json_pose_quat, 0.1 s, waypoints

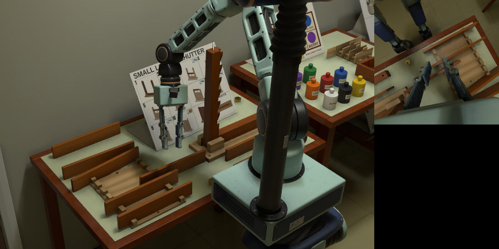R 418 65 179, -34 22 -91, 25 96 14, 34. Base. Camera -735 880 1169, 67 -51 -55, -60 -80 1
{"arm": {"position": [0.418, 0.065, 0.179], "rotation": [0.185, -0.110, -0.972, -0.093], "gripper": 0.034}, "base": [0.000, 0.000, 0.000]}

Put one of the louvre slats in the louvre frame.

{"arm": {"position": [0.424, 0.070, 0.172], "rotation": [0.199, 0.055, -0.977, -0.049]}}
